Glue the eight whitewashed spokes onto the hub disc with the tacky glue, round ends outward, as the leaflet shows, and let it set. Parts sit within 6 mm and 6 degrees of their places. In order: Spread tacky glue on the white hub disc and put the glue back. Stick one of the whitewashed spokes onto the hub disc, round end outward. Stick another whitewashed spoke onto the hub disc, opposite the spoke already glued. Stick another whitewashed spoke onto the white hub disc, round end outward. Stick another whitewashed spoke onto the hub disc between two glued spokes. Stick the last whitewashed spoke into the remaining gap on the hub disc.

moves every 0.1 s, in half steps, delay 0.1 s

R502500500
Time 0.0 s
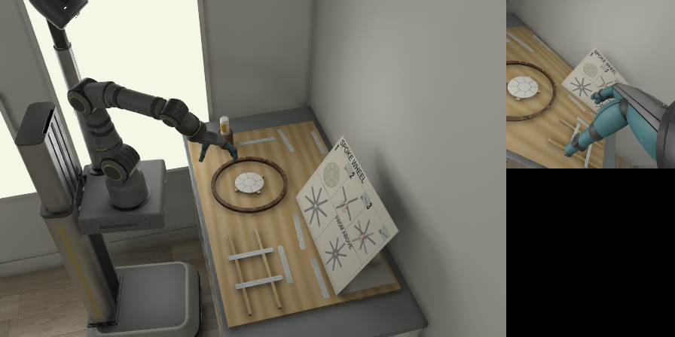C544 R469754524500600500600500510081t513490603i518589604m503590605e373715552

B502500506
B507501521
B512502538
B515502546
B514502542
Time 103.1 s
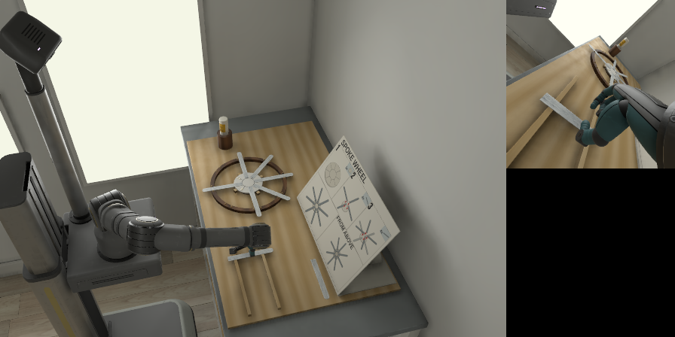C544 R492820492499600500493500600015t514520590i514559592m505537562e424751449

R502450500502570504500
R502448498502570504500
R502448498502570504500
R502448498502570504500
R500450500504570504500
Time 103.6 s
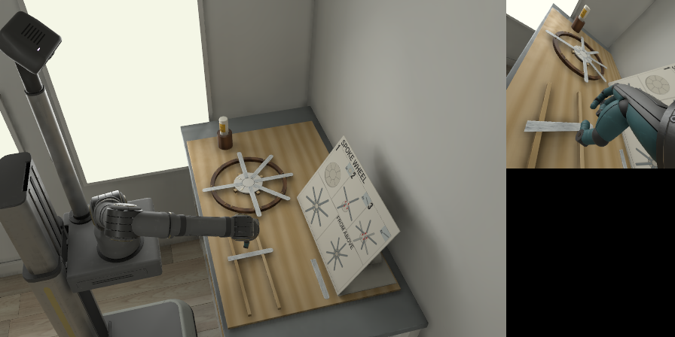C544 R492809492496600502546500589015t514520590i514559592m505537562e412737452

R500450498504570504500
R500450498504570504500
R502450498504570504500
R502450498504570502500
R502452498504570502500
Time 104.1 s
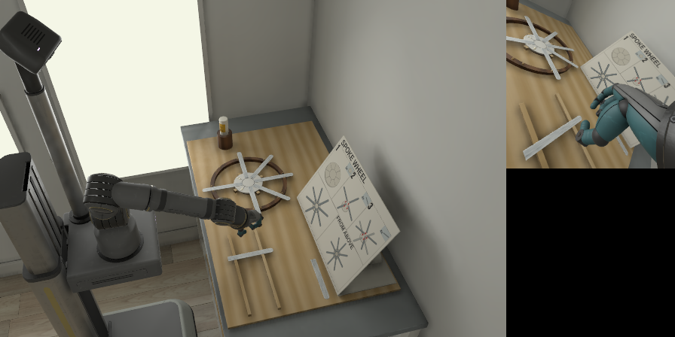C544 R492799491495600507582500557015t514520590i514559592m505537562e403726462

R502458498504570502500
R502472498504570502500
R502500498504570500500
R500530496504570500500
R500544496504566500500e506494557
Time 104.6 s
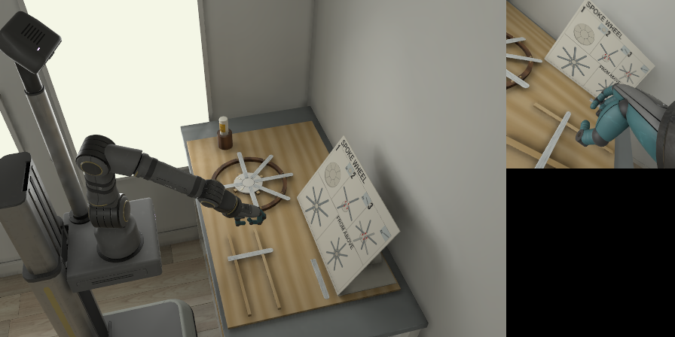C544 R492794491500599512600500501015t514520590i514559592m505537562e396715490

R500542498504560500500
R502538500504554498500
R502536500504554498500
R502538500504554498500
R500540500504558498500e528506496
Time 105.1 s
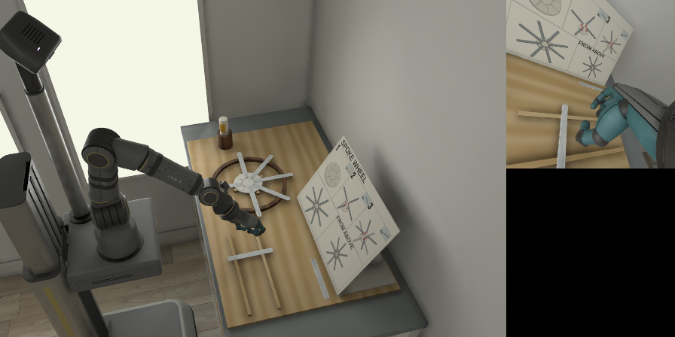C544 R492802491505599514593501462015t514520590i514559592m505537562e398715492

R500544500502564496500
R502546500502568496500
R502548500500572494500
R502548500502572494500
R500550502502572494500
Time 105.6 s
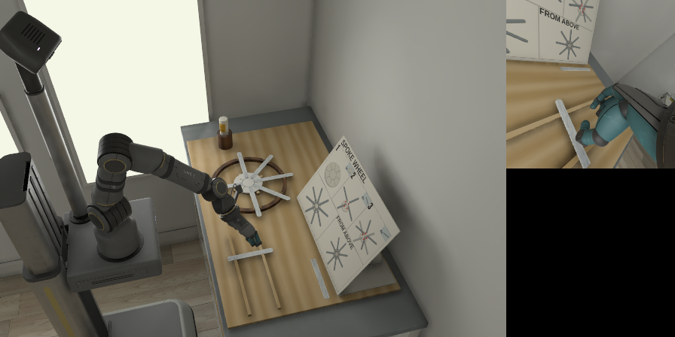C544 R492814491514598511559500419015t514520590i514559592m505537562e410718488

R500546502502566496500
R500542502500558496500
R500536500500542498500
R500530500
R500522498
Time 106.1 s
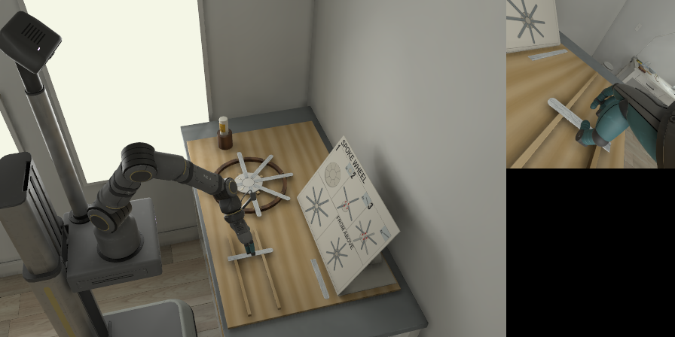C544 R493822491520598505525500403015t514520590i514559592m505537562e421724487

hold
hold
hold
R498514502
R496528502
R496534502
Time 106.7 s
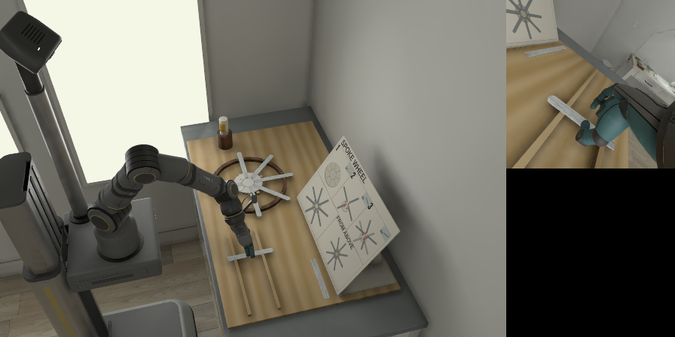C544 R492825491520598505524500403015t514520590i514559592m505537562e425726487

R498528500
R500518500
hold
hold
hold
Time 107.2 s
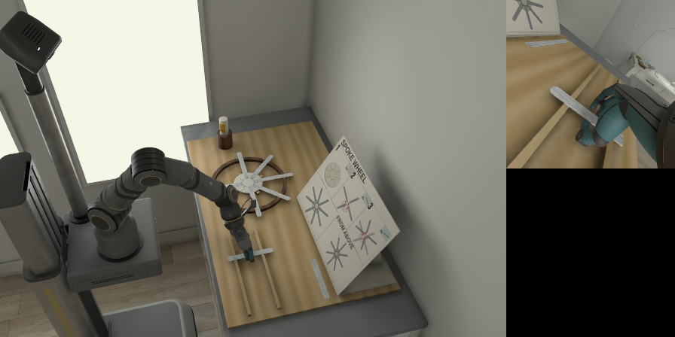C544 R492830491520598505524500403015t514520590i514559592m505537562e427728487

Rt500503500i500497500
Rt500505500i500495500
Ri500495500
Ri501495500
Ri501495500
Rt501501500i501495500
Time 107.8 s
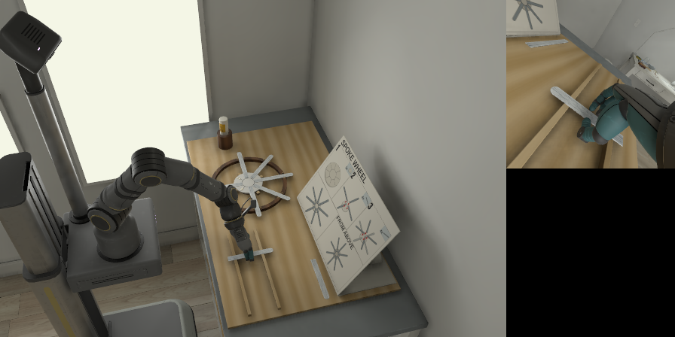C544 R492830491520598505524500403007t514525591i515553592m505537562e427728487

Rt500502500i500495500
Rt500503500i500495500
Rt500500499i500499499
Rt501502498i501497497m500500499
Rt501505497i501495496m500500497
Rt501506497i501494497
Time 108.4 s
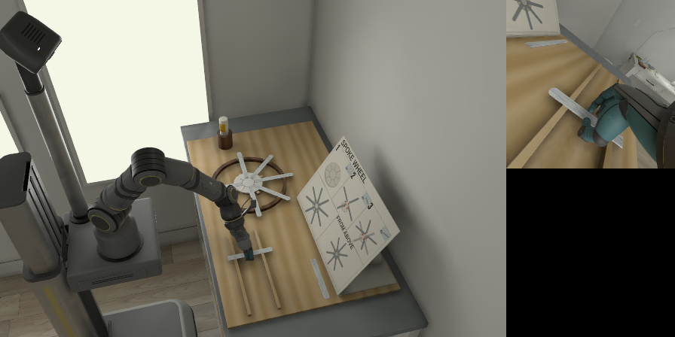C544 R492830491520598505524500403006t515525590i515550591m505537562e427728487

Rt500507497m500500497
R500492498m500500497
R500482502500498500500i501493497
R497466516500482500500m500500497
R493454536500464500500
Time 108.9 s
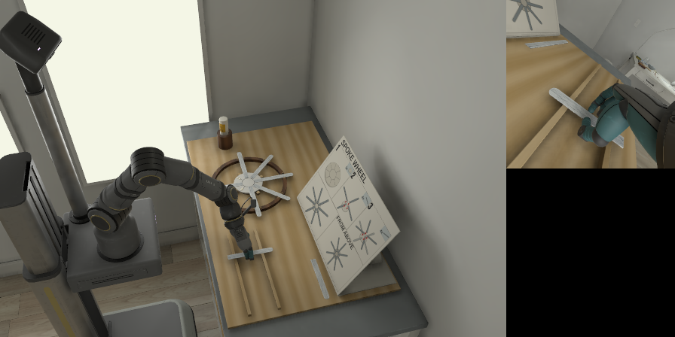C544 R492828491520598505525500403005t514525591i515550592m506537557e425726487

R485452561500446500500
R479458583500434500500m500500498e438466517
R476468598500428500500
R476474602500426500500
R476480606500426500500m500501498
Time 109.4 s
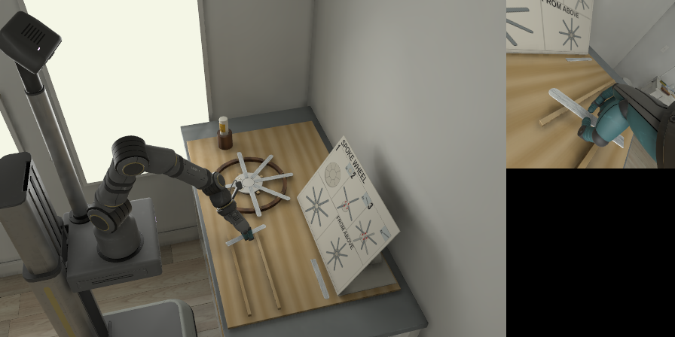C544 R488819507516598513564500423005t514525591i515550592m506537554e412719492

R476484606502426500500
R476488606502428500500
R476492606502428500500
R475494608500426500500
R478496607500426500500
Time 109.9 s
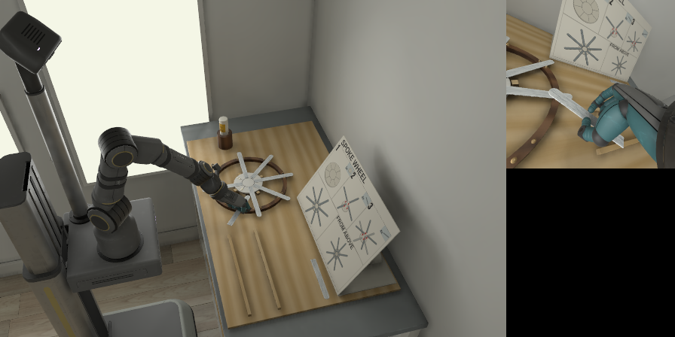C544 R482816532507598520595500469006t514525591i515550592m506538553e407717495

R477496609500426500500e523506494
R478498607502428502500e537512489
R477500609502428502500e549518484
R477502609502426500500e564528481
R475506608502426500500e582544472
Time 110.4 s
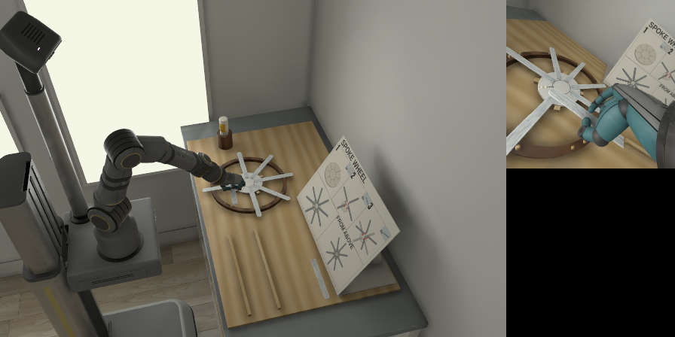C544 R476816556494598520597500525006t514525591i515550592m506538553e415720493

R478508607502426500500e599564464
R478514607502428500500e613588463
R478520603502428500500
R481530589502434500500
R485536569500444500500
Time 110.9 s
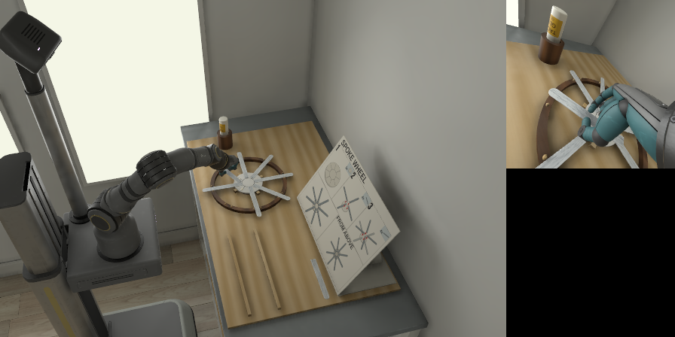C544 R470819580485598514569500573006t514525591i515550592m506538553e439739487

R491536541500464500500
R494530520
R498520504
hold
hold
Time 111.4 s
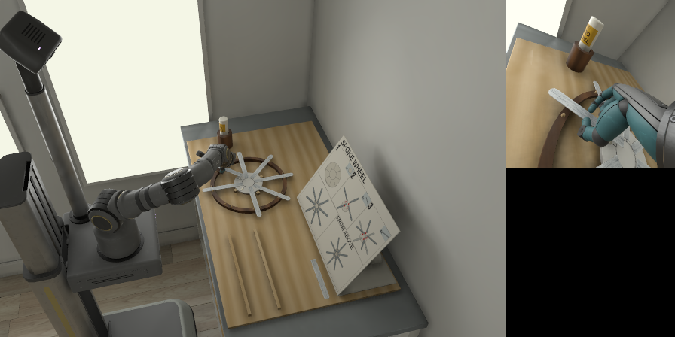C544 R468826587482598511552500585006t514525591i515550592m506538553e445749489

hold
hold
hold
R502498498
R502498496
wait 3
